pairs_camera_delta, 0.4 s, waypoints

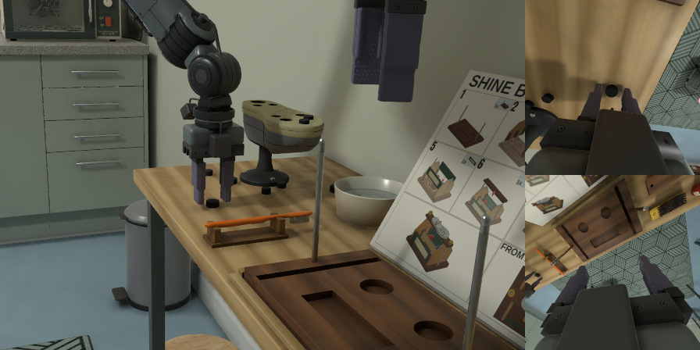R 110 -89 588, -4 96 28, 8 28 -96, 94. L -87 34 1095, -4 96 28, -92 8 -39, 38. Base. Camera 367, 4 -96 -28

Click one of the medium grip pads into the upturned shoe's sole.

R: position x=+0 y=+0 z=+0 | L: position x=+0 y=+3 z=+1 rotation rx=+0.1 ry=+0.0 rz=-0.1 | base forward=+0 left=+0 turn_left=+0.0
